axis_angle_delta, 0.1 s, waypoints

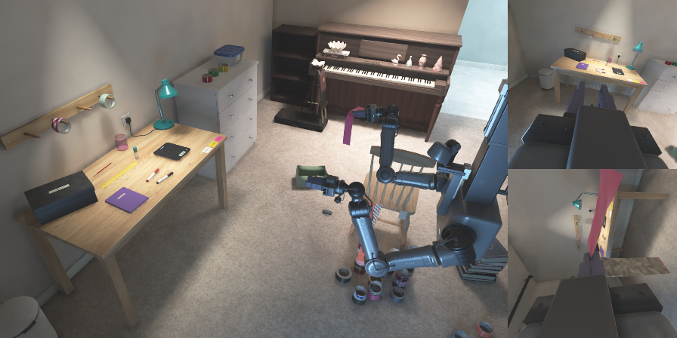R 629 -443 1147, 98 10 -19, -17 -20 -97, 4. L 701 247 1116, 100 1 -7, 1 -100 0, 28. Base. Camera 446 1465 2077, 32 -74 -59, -92 -40 0

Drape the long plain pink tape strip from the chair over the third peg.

right position: 1.0 -1.2 3.9; rotation: 0.60 -0.32 0.74 4.7; gripper: 0.0
left position: 0.0 0.0 0.0; rotation: 0.53 0.20 -0.82 0.5
base: 0.0 0.0 0.0
